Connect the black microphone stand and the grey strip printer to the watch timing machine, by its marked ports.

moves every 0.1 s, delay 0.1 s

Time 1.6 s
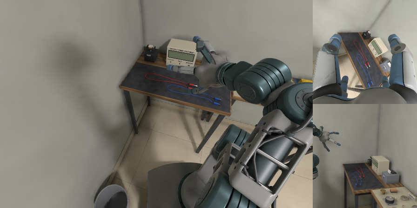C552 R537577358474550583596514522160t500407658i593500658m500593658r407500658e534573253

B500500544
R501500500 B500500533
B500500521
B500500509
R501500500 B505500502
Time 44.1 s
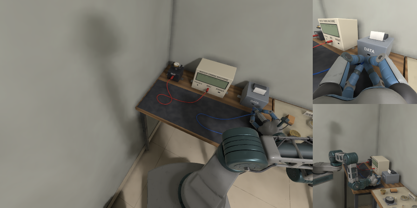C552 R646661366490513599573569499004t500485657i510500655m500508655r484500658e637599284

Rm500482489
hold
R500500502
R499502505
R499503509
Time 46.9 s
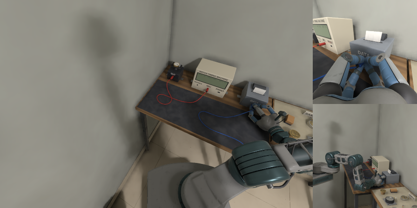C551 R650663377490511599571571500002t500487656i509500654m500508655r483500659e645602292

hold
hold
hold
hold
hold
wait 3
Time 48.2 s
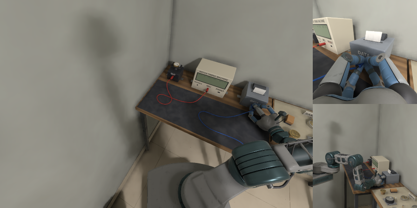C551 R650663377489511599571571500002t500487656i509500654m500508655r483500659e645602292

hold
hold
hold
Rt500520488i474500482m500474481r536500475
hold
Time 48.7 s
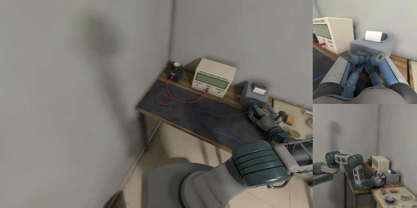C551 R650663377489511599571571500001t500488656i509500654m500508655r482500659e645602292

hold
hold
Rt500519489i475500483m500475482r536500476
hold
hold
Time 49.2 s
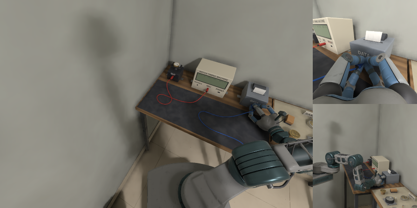C551 R650663377489511599570571500001t500488656i509500654m500508655r482500659e645602292

hold
hold
Rt500518489i476500483r535500477
hold
hold
hold
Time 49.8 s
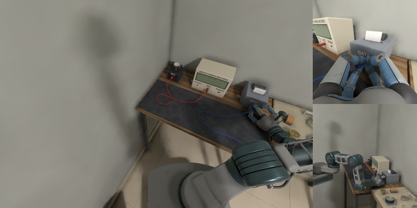C551 R650663377489511599570571500001t500488656i509500654m500508655r482500659e645602292

hold
Ri475500483r536500476
hold
hold
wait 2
R501500504500502499500
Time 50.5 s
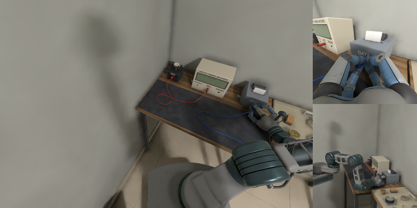C551 R650663377489511599570571500001t500488656i509500654m500508655r482500659e645602292

R500500502499504497500
R499499501498506495500
R498499501497507493500
R498499501497508492500
R498499502497508492500
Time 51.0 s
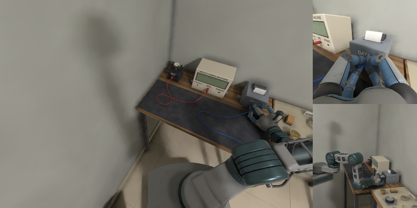C552 R649663376498514599575566493001t500488656i509500655m500508655r482500659e644598292

R498499502497507493500
R499499502498505494500
R500499502499503497500
R501500503i475500483m500476482r535500477
hold
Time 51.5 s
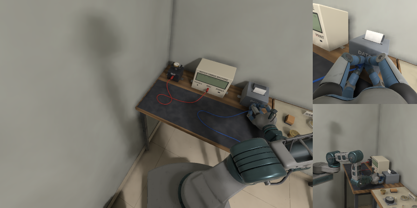C552 R649662376510517598580557482001t500488656i509500655m500508655r482500659e642595293

hold
R501499502500503499500
R500499502500506499500
R500499502500508499500
R501499502500508499500
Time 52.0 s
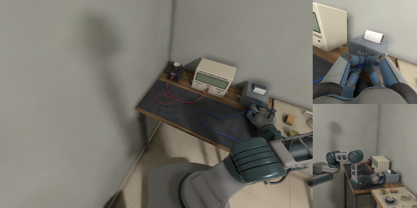C552 R648662376513518597580557479001t500488656i509500655m500508655r482500659e642595294

R502499503500505499500
R503499504500503499500
hold
hold
hold
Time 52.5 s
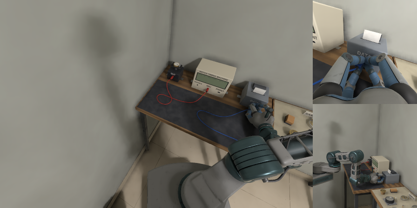C552 R648662377521518596578556473001t500488656i509500655m500508655r482500659e641595296

Rt500526482i463500469m500464469r547500462
R504500503t500532475i457500458m500457457r553500450
R505500505t500533474i456500456m500457455r554500448
R506500506
R507500508
R508500510
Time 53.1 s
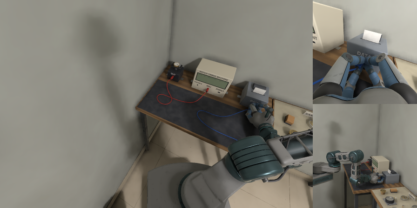C551 R649662377520518596578556473000t500489655i509500655m500507655r482500659e642595297

hold
hold
R506500508t500526482i465500470m500465469r545500465
R504500506499502500500t500509495i486500492m500486492r518500491
R503500505498501501500t500499500i501500500m500501500r499500500
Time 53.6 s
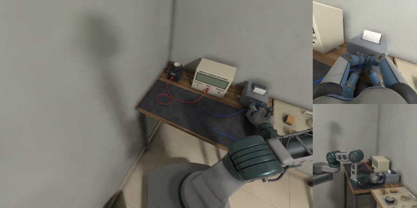C551 R649662377520519596578556473000t500489655i509500654m500507655r482500659e641595297

R502500504498500501500t500497500i503500500m500503500r497500500
R501500502499499501500t500496500i505500500m500504500r496500499
R500501499500497502500
R499501497501494505500t500497500
R498502495502491507500m500501500
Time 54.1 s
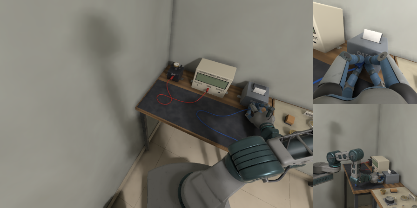C552 R648662376517521596577558474009t500484656i513500654m500512655r477500659e641592296

R498502495502489507500
R498502496501490506500
R499501497501494504500t500501500
hold
hold
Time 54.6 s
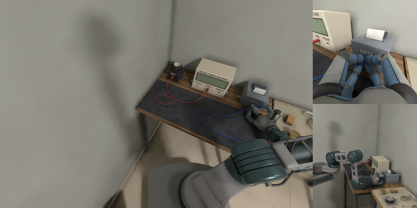C552 R647663375501519598573567487011t500483656i514500654m500512655r477500659e643594292

Rt500501499
Rt500497501i501500503m500500502r508500499
R499500500t500496502
R499499501501501499500m500499502
R499499501502501499500i497500501m500497501r501500499
R500499500503501499500i496500500m500496500r499500499
R500499500502500499500i495500500m500501500
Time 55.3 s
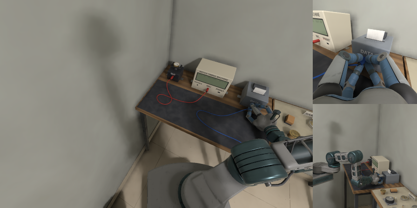C552 R647663375502518598574566487014t500479657i515500657m500512657r482500658e643595292

R500500501500498500500i495500500m500501500
R502500501500493500500i494500500
R504500502499490500500t500501500i498500499m500498499r502500499
R505500504499493501500t500515492i478500485m500477486r524500487
R504500507500497500500t500528482i461500466m500459467r542500469
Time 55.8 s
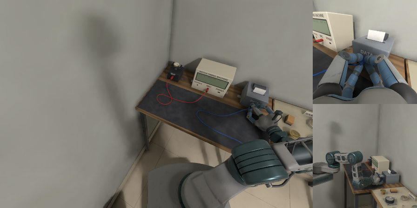C552 R648663375494517598575566494015t500479658i511500659m500513658r479500658e643596291

R504500509500499500500t500530479i457500458m500456459r545500462
R504500510t500529479i455500454m500455455r547500458
R503500510t500529479i454500452m500454453r547500456
R502500510t500529478i455500453
hold
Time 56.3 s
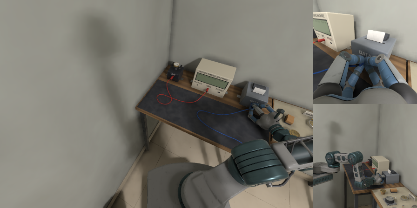C551 R649663377490517598575566496003t500486654i508500656m500508656r484500656e644597293

hold
R500501505
R499501502
R498501500
R497501499t500523485i463500467m500463467r539500470
R497501499t500508496i485500491m500486491r515500492
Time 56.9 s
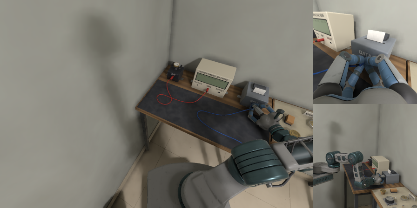C552 R649663376491517598575566496003t500486654i508500656m500508656r484500656e643597292

R497500498t500499500i501500500m500501500r499500500
R497500497498499501500t500497500i503500500m500503500r497500500
R497499497497499502500t500497499i503500499m500503499r496500499
R497499497i502500499m500502499r498500499
hold
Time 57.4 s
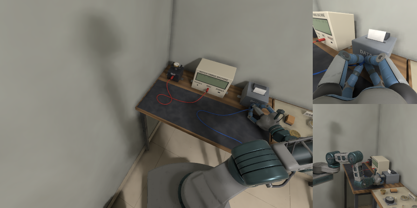C552 R648663375490519598574567495011t500483654i512500657m500512656r480500657e643595291

Rt500499500
hold
Rt500496501i509500500m500509500r497500500
R501499498t500496502i511500501m500511501r495500501
R502498495t500496503i511500501r495500501
R504493489498501500500t500497502i507500501m500506501r498500501
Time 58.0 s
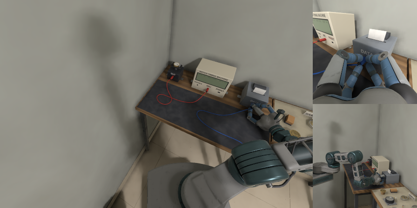C552 R648663375490519598574567494021t500479655i518500656m500519656r476500656e643595291

R504489484495501501500t500498502m500503501
R502486482492502500500t500498501
R499487483489504498500
R494489485487506496500
R491492487486507494500
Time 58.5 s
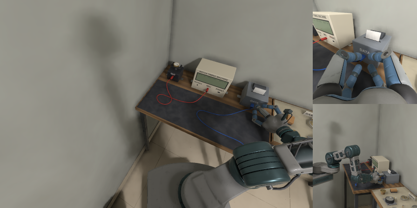C552 R649658367494530595574565484031t500475657i525500657m500525657r474500657e639581286

R490494488485507494500
R489494488485507494500
R489494487484508494500
R489495486484508495500e445465512
R488495486485507496500e439472516
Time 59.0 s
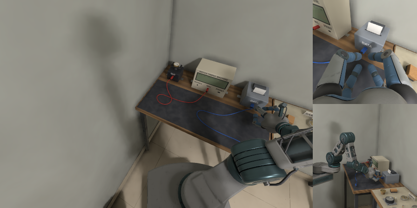C552 R644655359512554583576549457031t500475657i525500657m500525657r474500657e620558288

R488496487486507496500e435480522
R487496486486508496500e433484525
R486496484485508497500e432487524
R485496482484509497500e434489522
R485497480484509497500e437492520
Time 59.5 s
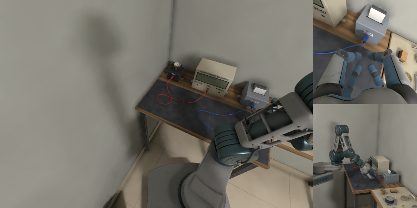C552 R638652350527572564571529436031t500475657i525500657m500525657r474500657e586546298

R484497480485510496500e441494517
R483497479485511496500e445496514
R483497478485511496500e449497511
R483498478485512496500e454499508
R484499479486513496500e461500505
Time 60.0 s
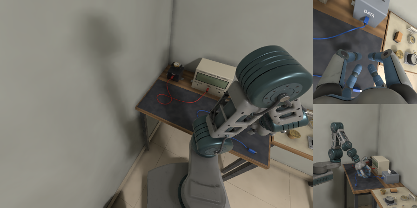C552 R629652338542584535559505419031t500475657i525500657m500525657r474500657e556543306

R484499480486513496500e468500503
R485500481487513495500e475501503
R486500482487513495500e482502505
R486501484487513495500e489503508
R487502485488513494500e494505512
